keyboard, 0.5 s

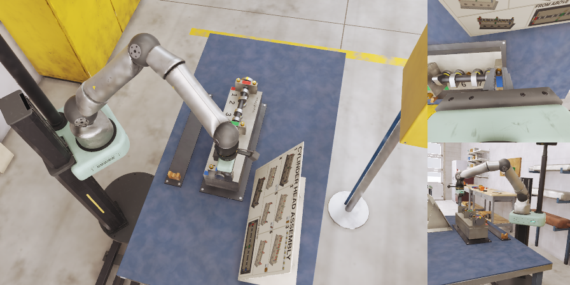R -33 1168 577, 0 100 0, -24 0 -97, 13. Base. Camera 1347, -6 86 51, 100 7 0

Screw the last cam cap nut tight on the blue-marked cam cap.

> d1 z15
